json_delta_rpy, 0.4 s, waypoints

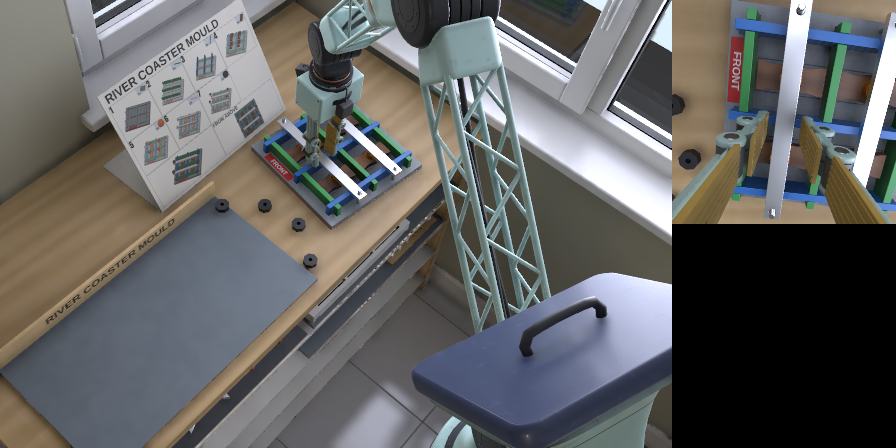R 740 -366 881, 0 0 -100, -14 -99 0, 41. Camera 72 567 2289, 30 -47 -83, -76 -65 9

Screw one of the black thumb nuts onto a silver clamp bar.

{"arm": {"position": {"x": -60.4, "y": 131.7, "z": 7.7}, "rotation": {"roll": -0.1, "pitch": 0.1, "yaw": -26.5}}}
